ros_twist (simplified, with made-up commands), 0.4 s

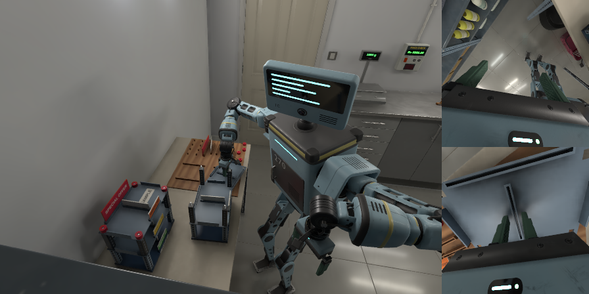R 261 -348 48, 0 0 -100, 74 67 0, 26. L 286 392 317, 0 0 -100, 0 -100 0, 110. Base. Camera 694 672 1032, -30 -76 -58, -93 37 0

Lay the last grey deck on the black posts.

right_twist: {linear: {x: -0.001, y: 0.001, z: -0.017}, angular: {x: 0.00, y: 0.00, z: 0.00}}
right_gripper: {position: 0.026}
left_twist: {linear: {x: 0.000, y: 0.000, z: 0.000}, angular: {x: 0.00, y: 0.00, z: 0.00}}
left_gripper: {position: 0.110}
cmd_vel: {linear: {x: 0.000, y: 0.000}, angular: {z: 0.000}}
